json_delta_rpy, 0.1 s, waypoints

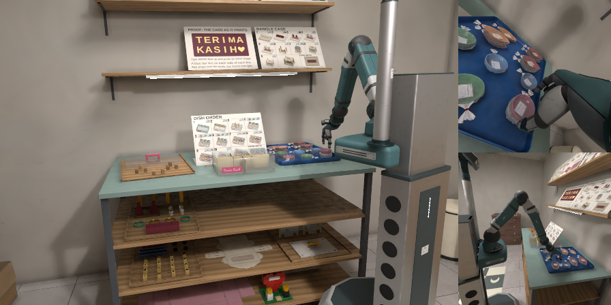R 546 -199 88, 5 0 -100, 90 -44 5, 50, tips 15 2 124, 15 91 126, 6 44 74. Base. Camera -766 1222 466, 84 -49 -22, -51 -86 -3

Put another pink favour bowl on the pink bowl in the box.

{"arm": {"position": {"x": 1.2, "y": -0.1, "z": -25.7}, "rotation": {"roll": 0.0, "pitch": 0.5, "yaw": 0.1}, "thumb": {"thumb_x": 0.1, "thumb_y": -0.3, "thumb_z": 0.0}, "index": {"index_x": 0.0, "index_y": 0.2, "index_z": 0.0}, "middle": {"middle_x": 0.0, "middle_y": 0.0, "middle_z": 0.1}}, "base": {"forward": 0.1, "left": 0.0, "turn_left": 0.0}}
